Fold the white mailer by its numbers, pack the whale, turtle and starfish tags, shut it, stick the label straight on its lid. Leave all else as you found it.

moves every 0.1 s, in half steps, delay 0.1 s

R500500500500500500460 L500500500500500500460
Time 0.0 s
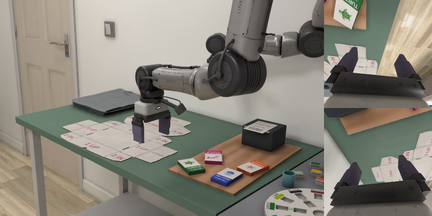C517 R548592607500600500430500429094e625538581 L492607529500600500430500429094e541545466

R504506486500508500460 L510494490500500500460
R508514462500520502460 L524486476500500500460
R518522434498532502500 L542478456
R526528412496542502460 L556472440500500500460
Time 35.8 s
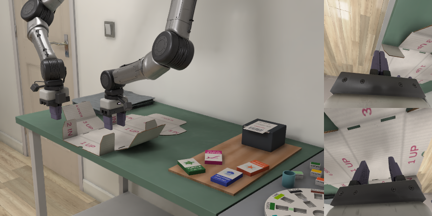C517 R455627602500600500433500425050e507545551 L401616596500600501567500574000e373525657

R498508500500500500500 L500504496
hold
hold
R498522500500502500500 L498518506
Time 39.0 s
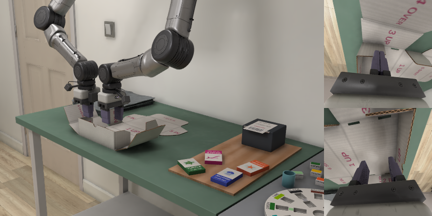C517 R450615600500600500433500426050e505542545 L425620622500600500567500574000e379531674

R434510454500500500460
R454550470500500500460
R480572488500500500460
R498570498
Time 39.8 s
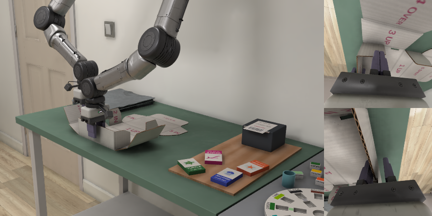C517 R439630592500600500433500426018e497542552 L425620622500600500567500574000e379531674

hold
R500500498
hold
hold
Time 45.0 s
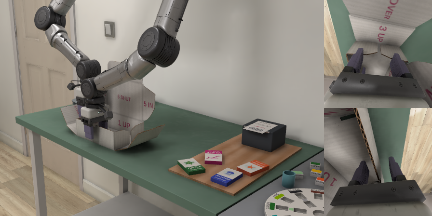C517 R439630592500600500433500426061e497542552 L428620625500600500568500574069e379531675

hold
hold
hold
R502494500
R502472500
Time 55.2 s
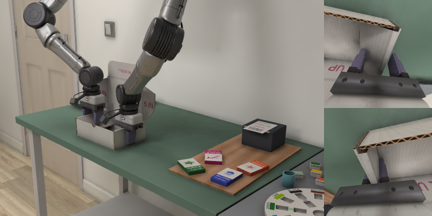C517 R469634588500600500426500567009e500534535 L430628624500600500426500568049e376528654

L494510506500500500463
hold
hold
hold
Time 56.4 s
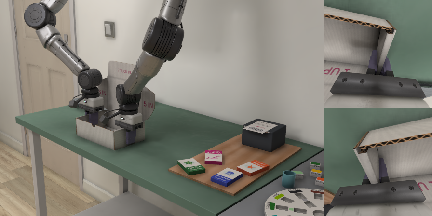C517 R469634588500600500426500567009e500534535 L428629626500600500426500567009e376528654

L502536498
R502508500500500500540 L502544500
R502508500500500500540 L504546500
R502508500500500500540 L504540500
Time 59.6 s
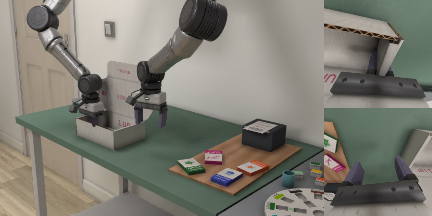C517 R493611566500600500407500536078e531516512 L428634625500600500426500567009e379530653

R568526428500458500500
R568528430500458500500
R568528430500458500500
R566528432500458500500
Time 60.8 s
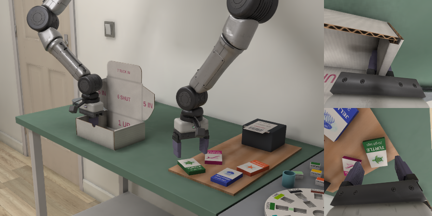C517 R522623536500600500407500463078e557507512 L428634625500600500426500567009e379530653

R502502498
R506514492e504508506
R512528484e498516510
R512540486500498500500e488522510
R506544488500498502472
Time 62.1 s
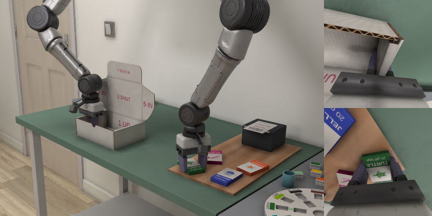C517 R524633533500600500408500462054e554513515 L428634625500600500426500567009e379530653

R498424504498496500500
R486416516500494500500
R462432542500490500500
R440458566500486500500
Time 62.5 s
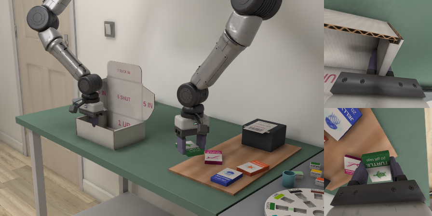C517 R520617537500600500409500457054e560504512 L428634625500600500426500567009e379530654

R430476582500486500500
R428482580500486500500
R428486580502486500500e458552520
R426486582502486500500
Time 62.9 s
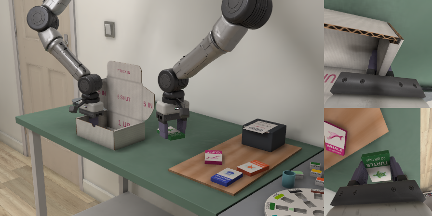C517 R504613554500600500415500448054e552513514 L428634625500600500426500567009e379530653

R426486582500484500500
R424488580500484500500
R424494578500486500500
R422498576500486500500
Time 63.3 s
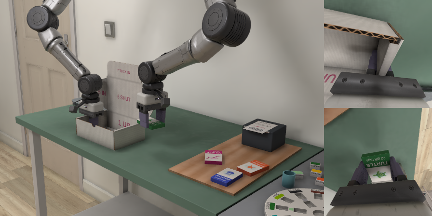C517 R487610572500600500421500439054e538526521 L428634625500600500426500567009e379530653

R422498576500486500500
R422498576500486500500e432552556
R420500574500486500500e432548562
R422504574500486500500
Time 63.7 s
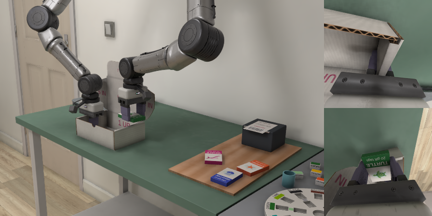C517 R469610588500600500428500430054e523537533 L428634625500600500426500567009e379530653

R426518568500488502500
R436540560
R462568536500498500500
R486588514
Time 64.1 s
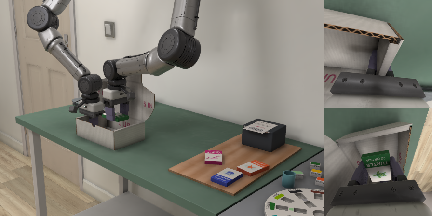C517 R455619601500600500432500426054e510543547 L428634625500600500426500567009e379530653

R502586500
R502568498
R504546498
R504528500500500500520
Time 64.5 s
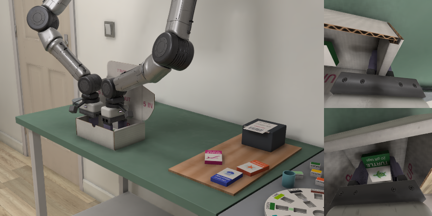C517 R455634601500600500432500426054e507546554 L428634625500600500426500567009e379530653

R502512498
hold
R502500498
hold
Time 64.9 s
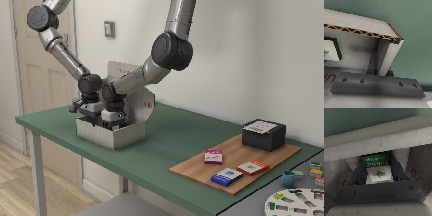C517 R455636601500600500432500426067e507546554 L428634625500600500426500567009e379530653

hold
hold
hold
R502474500
R502444500
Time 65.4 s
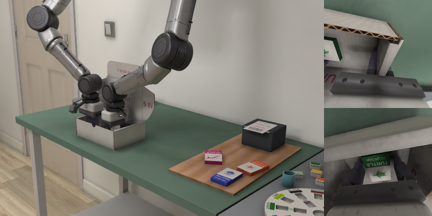C517 R455634601500600500432500426074e507546553 L428634625500600500426500567009e379530653

R502418498e518488466
R508406496
R524412480
R544432458500500500504
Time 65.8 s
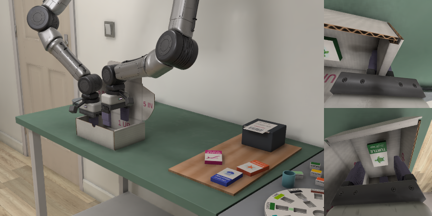C517 R457615599500600500432500426074e512542544 L428634625500600500426500567009e379530653

R564462440500504500500
R576488432500510498500
R580498428500518498500
R580500428500526500500
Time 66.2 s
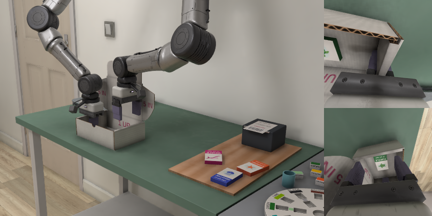C517 R472610586500600500427500432078e525535530 L428634625500600500426500567009e379530653

R580502428500530500500
R582502430500530500500e566450452
R584504436500530500500e566452460
R590510444500530498500e564454468
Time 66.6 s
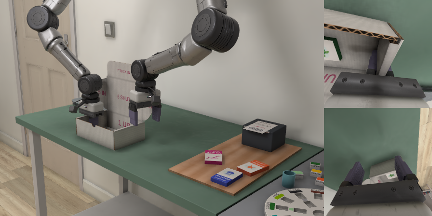C517 R490611571500600500413500450078e539524520 L428634625500600500426500567009e379530653

R594518456500530500500e558458478
R598522466500530500500e556464486
R600524470498528500500
R600526472500528500500
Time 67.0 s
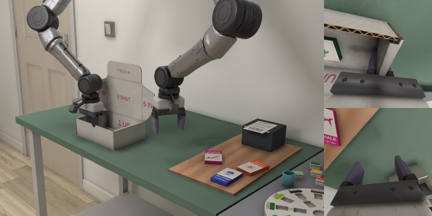C517 R510615563499600500404499470078e552516516 L428634625500600500426500567009e378530654

R602526474500530498500
R598524472500530500500
R592522474500530500500
R584520478500530500500
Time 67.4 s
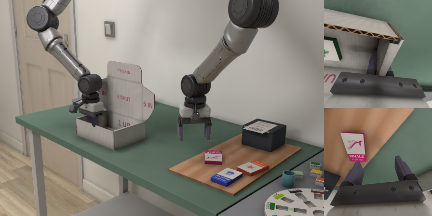C517 R531620557499600500400499493078e561510516 L428634625500600500426500567009e378530653

R568518482500530500500
R550512486500526500500
R526506492500516498500
hold
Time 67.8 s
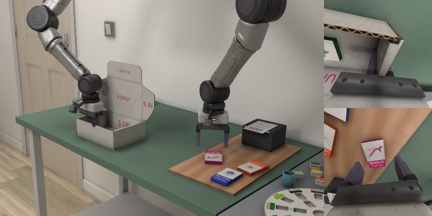C517 R542623554500600500401500511078e564508516 L428634625500600500426500567009e378530653

R500500500
hold
R502502500
R504516498
R504532498500502500500
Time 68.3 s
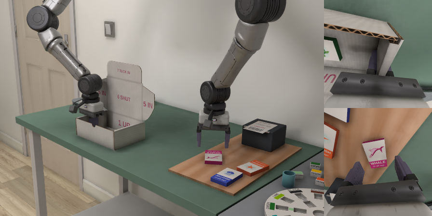C517 R542625554500600500401500511078e563509516 L428634625500600500426500567009e379530653

R504540500
R504542500500502500472
R504534498
R502524498
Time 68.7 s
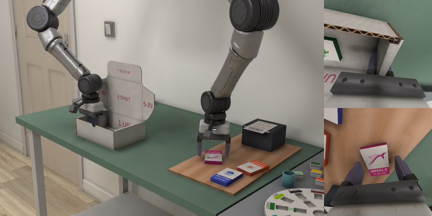C517 R542633554500600501401500513078e559515519 L428634625500600500426500567009e379530653

hold
R504502500
R504500500
hold
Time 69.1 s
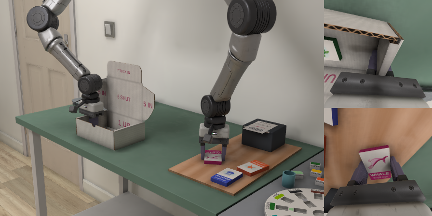C517 R542635554500600500401500513055e559516519 L428634625500600500426500567009e379530653

hold
R502478500
R502452500
R496428500498496500500
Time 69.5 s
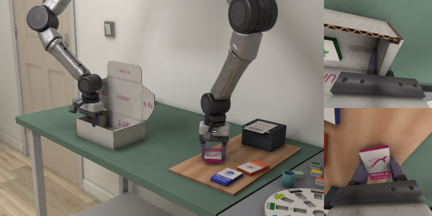C517 R542630554500600500401500513054e561512518 L428634625500600500426500567009e379530653

R484418504500492500500
R454432512500482500500
R422456520500474500500e488500494
R404474526500470500500
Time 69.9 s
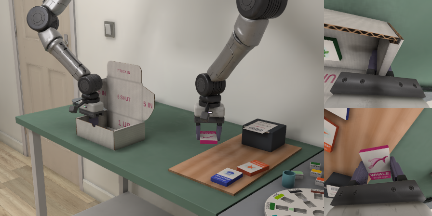C517 R532616557500600500400500500054e562506514 L428634625500600500426500567009e379530653

R402484528500470500500
R400488528500470502500
R400488528500470500500
R402486526500470500500
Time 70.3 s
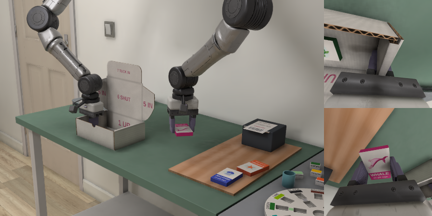C517 R511613563500600500403500477054e552514515 L428634625500600500426500567009e379530653

R402488528500470500500
R404490536500470500500
R408492546500470500500
R416496558500470500500
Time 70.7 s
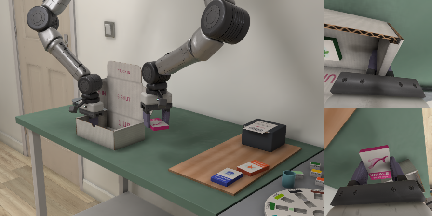C517 R490610571500600500410500456054e538523518 L428634625500600500426500567009e379530653

R422498566500470500500
R426498570500470500500e446554556
R426500570500470502500
R426500572500470502500
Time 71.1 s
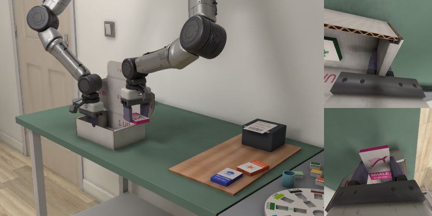C517 R473610585500600500423500437054e525535530 L428634625500600500426500567009e379530653

R424502570500472500500
R428512568500482500500
R434526562500492500500
R456554540
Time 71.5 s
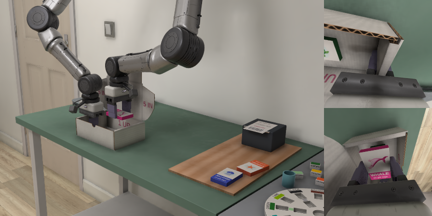C517 R456613600500600500433500426054e511542544 L428634625500600500426500567009e379530653

R480578518
R500580504
R502564500
R502544498
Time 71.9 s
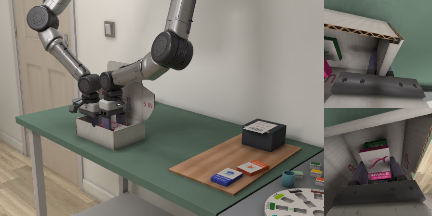C517 R453629603500600500433500426054e506545552 L428634625500600500426500567009e379530653

R504528498500500500520
R504512500
hold
R502500498
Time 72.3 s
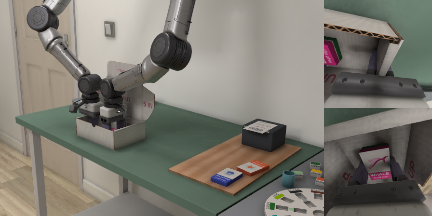C517 R454632603500600500433500426054e506546554 L428634625500600500426500567009e379530653

hold
hold
hold
R502500500
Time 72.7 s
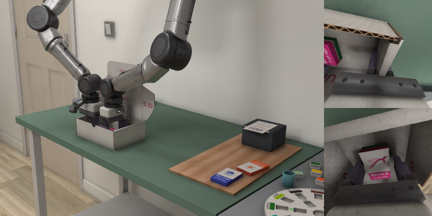C517 R454632603500600500433500426074e506546554 L428634625500600500426500567009e379530653

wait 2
R502472500e510498490
R502440498
R506414494
R514404486
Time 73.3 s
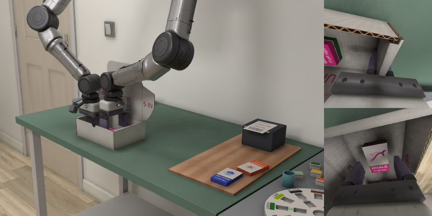C517 R454621602500600500433500426074e508544549 L428634625500600500426500567009e379530653

R540426464
R566458440500500500504
R582482428
R584494424500502500500e584466442
